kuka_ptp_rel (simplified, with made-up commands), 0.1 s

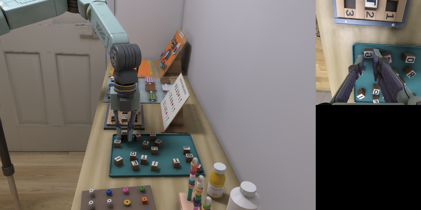R joints -69 105 106 115 83 70 -158, 655 112 33, 0 0 -100, 90 43 0, 18. Torso joints 610. Base. Camera 942 -554 493, -24 86 -44, 95 30 6

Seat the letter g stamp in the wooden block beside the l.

PTP_REL {A1 -0.18, A2 0.41, A3 -0.54, A4 0.11, A5 -0.58, A6 0.33, A7 0.15}
GRIP(10.0)
